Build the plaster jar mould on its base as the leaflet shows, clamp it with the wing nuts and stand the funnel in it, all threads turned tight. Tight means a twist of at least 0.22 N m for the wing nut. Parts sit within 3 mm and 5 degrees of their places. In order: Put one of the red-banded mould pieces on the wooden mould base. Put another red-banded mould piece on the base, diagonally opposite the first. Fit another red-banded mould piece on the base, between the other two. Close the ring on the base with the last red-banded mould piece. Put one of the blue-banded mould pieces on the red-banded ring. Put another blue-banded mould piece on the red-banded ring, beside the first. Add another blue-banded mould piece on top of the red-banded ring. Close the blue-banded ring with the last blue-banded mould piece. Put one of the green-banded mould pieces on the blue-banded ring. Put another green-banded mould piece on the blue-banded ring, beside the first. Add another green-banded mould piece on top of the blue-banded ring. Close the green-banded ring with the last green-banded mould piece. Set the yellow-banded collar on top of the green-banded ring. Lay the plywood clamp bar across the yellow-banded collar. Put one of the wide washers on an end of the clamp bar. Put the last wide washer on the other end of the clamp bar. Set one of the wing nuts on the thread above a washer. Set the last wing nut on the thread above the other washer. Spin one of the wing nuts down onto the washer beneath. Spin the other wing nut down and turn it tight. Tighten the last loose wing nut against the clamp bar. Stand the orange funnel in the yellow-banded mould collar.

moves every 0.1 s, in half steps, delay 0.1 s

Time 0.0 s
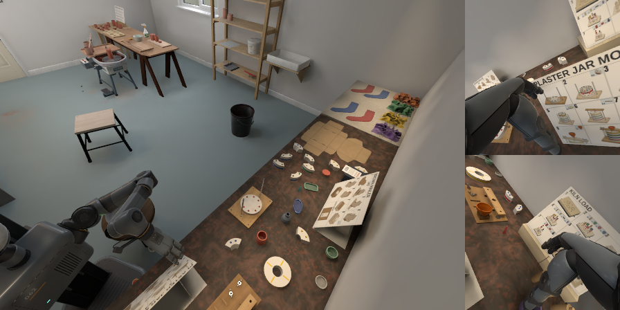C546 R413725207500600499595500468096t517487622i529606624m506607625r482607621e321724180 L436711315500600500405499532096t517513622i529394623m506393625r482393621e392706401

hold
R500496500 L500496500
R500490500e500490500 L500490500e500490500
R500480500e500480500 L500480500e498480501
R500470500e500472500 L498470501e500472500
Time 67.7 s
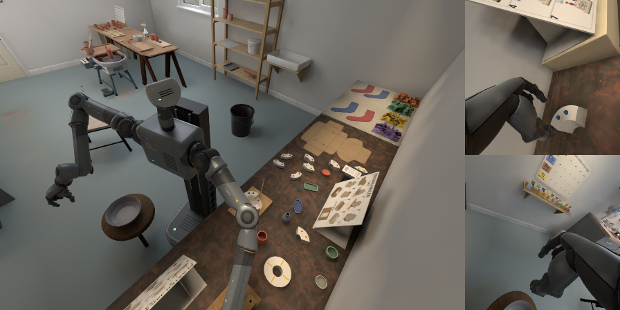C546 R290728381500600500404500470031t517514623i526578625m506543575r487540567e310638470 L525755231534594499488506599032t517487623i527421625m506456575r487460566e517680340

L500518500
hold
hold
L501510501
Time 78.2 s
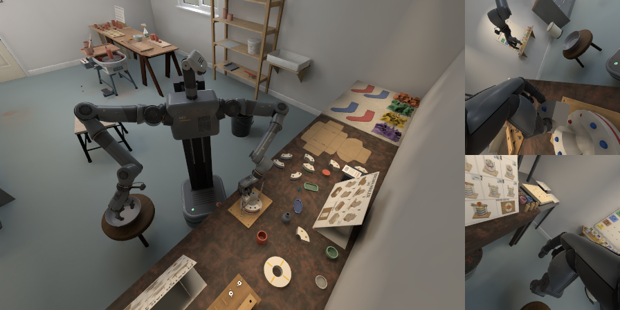C546 R372728368500600500448500414031t517514623i526578625m506543575r487540567e328638448 L524741406504594467597505525015t516476623i525432625m506455564r486457556e574661501

L500520500
L500508502
hold
hold
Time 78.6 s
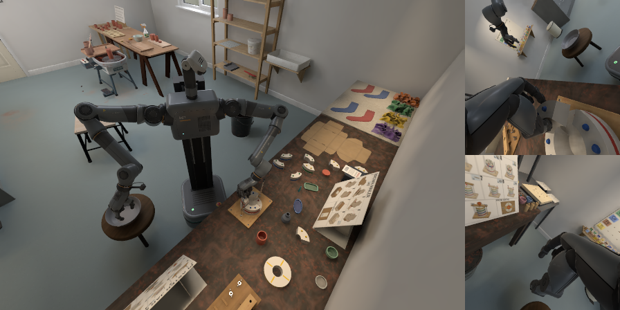C546 R372728368500600500448500414031t517514623i526578625m506543575r487540567e328638448 L523746406503594467597505525015t516476623i525432625m506455564r486457556e574664501

L498500502498506500500
L498504502498510500500
L498516502498508500500
L500530502498504500500
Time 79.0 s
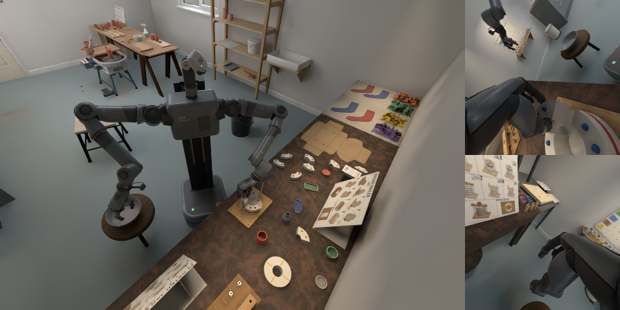C546 R372728368500600500448500414031t517514623i526578625m506543575r487540567e328638448 L523747407502594466598506521015t516476623i525432625m506455564r486457556e573665501

L500538502500502500500
L502538500e497518490
L506530499
L508520499
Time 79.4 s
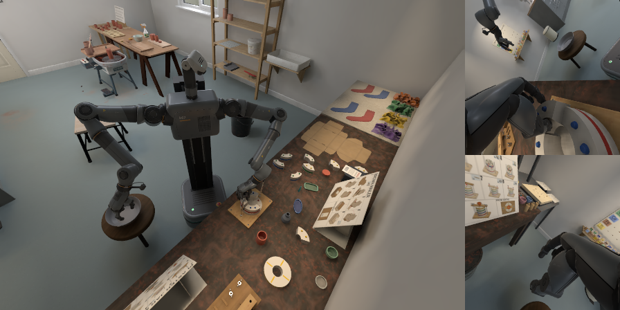C546 R372728368500600500448500414031t517514623i526578625m506543575r487540567e328638448 L523755407501594466598506519015t516476623i525432625m506455564r486457556e573670499

L504514502
L502512502
L502510502
L502508502
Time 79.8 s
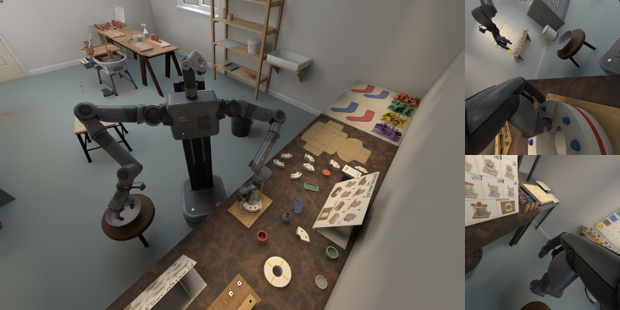C546 R372728368500600500448500414031t517514623i526578625m506543575r487540567e328638448 L524758407501594466598506519015t516475623i525432625m506455564r486457556e572672499

hold
hold
hold
L500500504
hold
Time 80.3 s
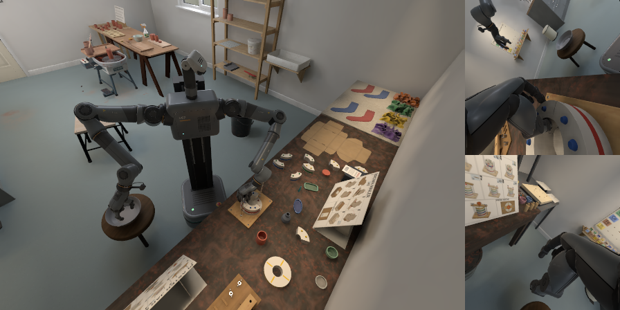C546 R372728368500600500448500414031t517514623i526578625m506543575r487540567e328638448 L524759407501594466598506519015t516475623i525432625m506455564r486457556e572672499

L502500504
hold
hold
Lt504484496i498516495
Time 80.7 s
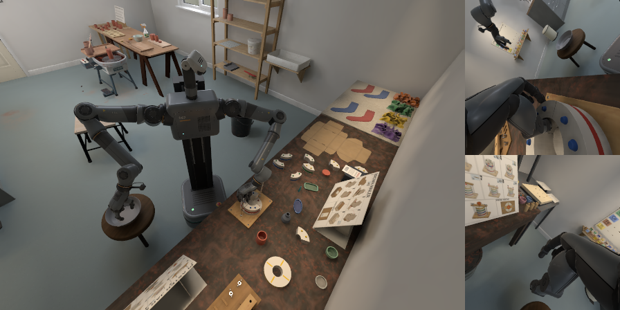C546 R372728368500600500448500414031t517514623i526578625m506543575r487540567e328638448 L524759407501594466598506519015t516475623i525432625m506455564r486457556e572672499

Lt501495499i499506499
Lt500501500i500499500
Lt500501500i500499500
Lt500502500i500499500
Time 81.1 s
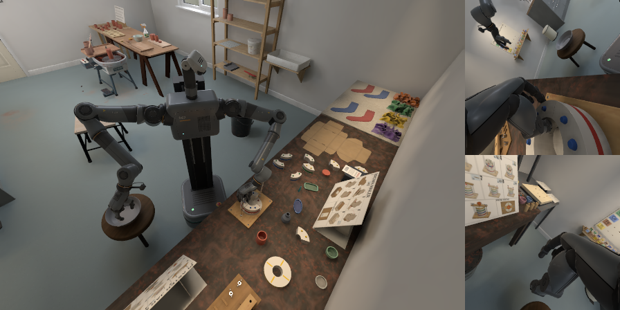C546 R372728368500600500448500414031t517514623i526578625m506543575r487540567e328638448 L524759407501594466598506519018t515477623i526430625m506455564r486457556e572672499

Lt500502500i500499500
Lt500506500i500496500m500500502r500501502
Lt501509500i501491499m500501505r500501505
Lt501507500i501493499m500502507r500501505
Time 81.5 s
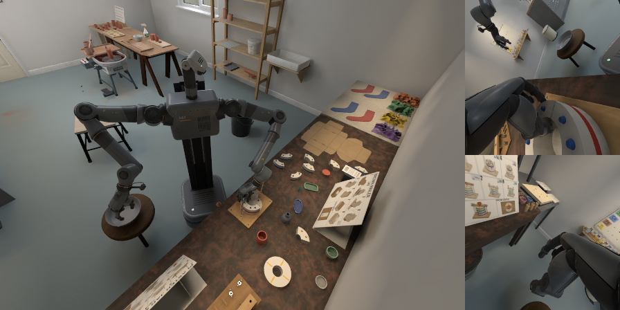C546 R372728368500600500448500414031t517514623i526578625m506543575r487540567e328638448 L524759407501594466598506519023t515481623i526427625m506455565r486457558e572672499

Li500497500m500501507r500501505
Lm500500506r500501505
Lr500501504
L500498500r500501503
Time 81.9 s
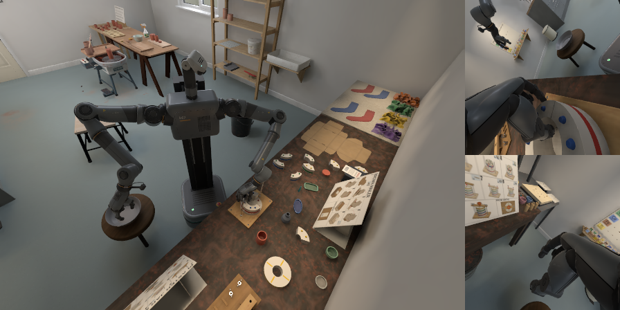C546 R372728368500600500448500414031t517514623i526578625m506543575r487540567e328638448 L524759407501594466598506519030t516486623i526422625m506457573r487459565e572672499

L500488500
L500474500
L500450500
L498428500
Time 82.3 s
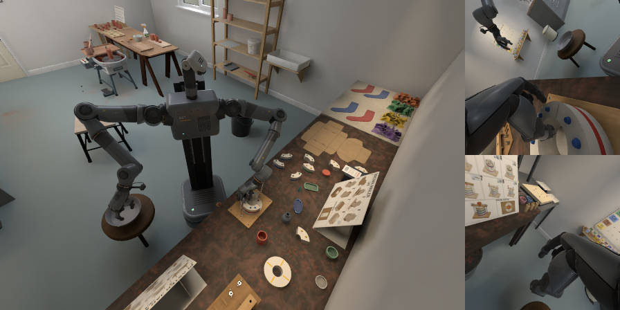C546 R372728368500600500448500414031t517514623i526578625m506543575r487540567e328638448 L524755407501594466598506519031t516486623i526422625m506456574r487460567e573670500

L500406500
L500390500
L500390502
L498398500
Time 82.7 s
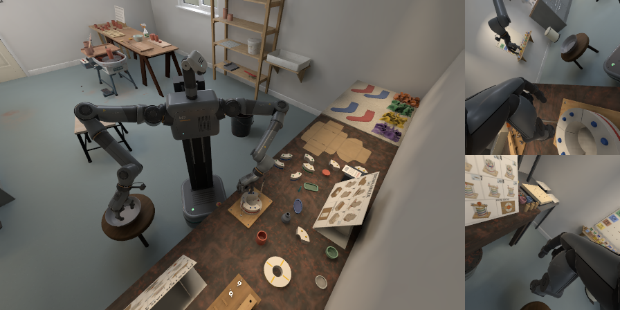C546 R372728368500600500448500414031t517514623i526578625m506543575r487540567e328638448 L524734407501594465598506519031t516486623i526422625m506456574r487460567e574658503

L500416498502498502500
L501432494506494501500
L504430483516484502500e497472488
L506420475524474504500e500486480
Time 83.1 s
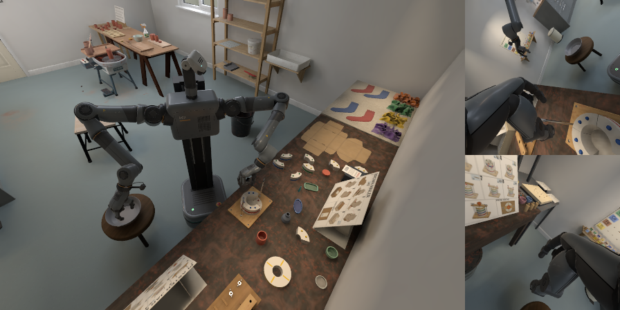C546 R372728368500600500448500414031t517514623i526578625m506543575r487540567e328638448 L524716407502595469597505523031t516486623i526422625m506456574r487460567e573647505

L509412467531466505500e503502472
L511412467533462509500e502506462
L509418469527468509500
L508432475519476508500
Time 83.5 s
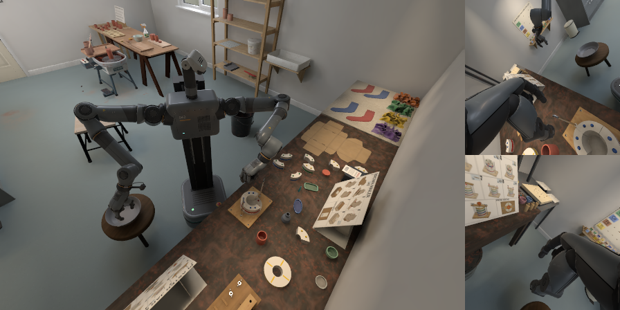C546 R372728368500600500448500414031t517514623i526578625m506543575r487540567e328638448 L526697401503600492588502548031t516486623i526422625m506456574r487460567e574645499

L506450481513486505500
L505468485506494501500
L505488489
L503502494
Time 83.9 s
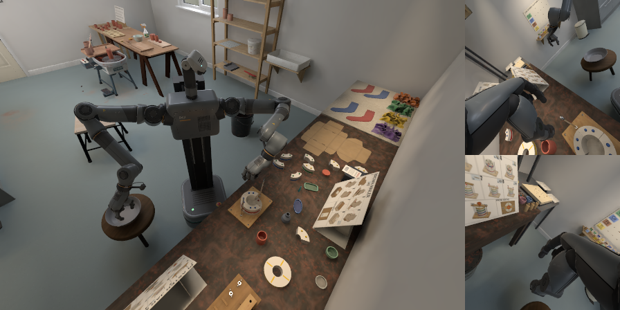C546 R372728368500600500448500414031t517514623i526578625m506543575r487540567e328638448 L528687397500600500583500556031t516486623i526422625m506456574r487460567e573647493

hold
hold
hold
hold
B504500494
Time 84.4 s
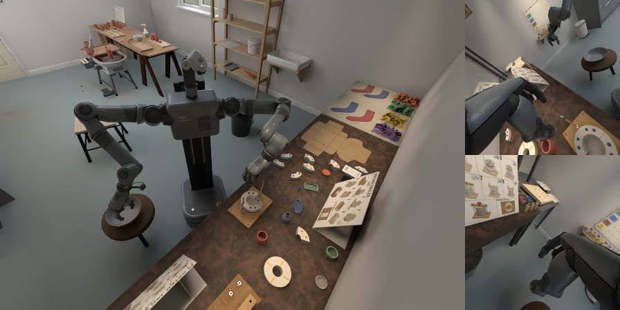C546 R372728368500600500448500414031t517514623i526578625m506543575r487540567e328638448 L528688396500600500583500556031t516486623i526422625m506456574r487460567e573647492

B511500483
B519499470
R497504494 L497502492 B527499459
B533499450
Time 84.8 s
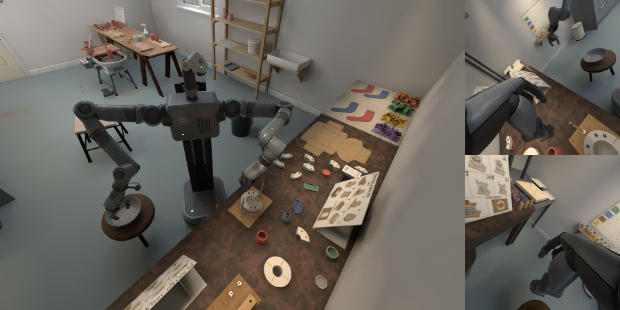C546 R365727368500600500443500418031t517514623i526578625m506543575r487540567e326638449 L522687386500600499586500550031t516486623i526422625m506456574r487460567e574647482

L497502494 B539498442
R498500500 B544497434
L498500499 B547497429
B549497427
